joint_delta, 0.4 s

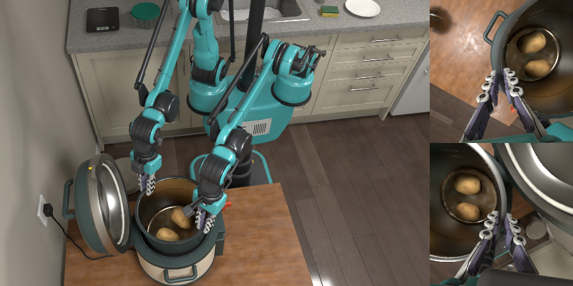R joints 31 16 125 -2 82 13, 459 -447 337, 10 -9 -99, -70 -71 0, 11. L joints -38 53 100 2 81 -6, 616 -286 339, 10 -11 -99, -69 -72 1, 11. Torso joints 243. Camera 1132 -383 1399, -61 13 -78, 17 98 4

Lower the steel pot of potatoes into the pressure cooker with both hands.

R496569610493501506489 L498531584495501502489
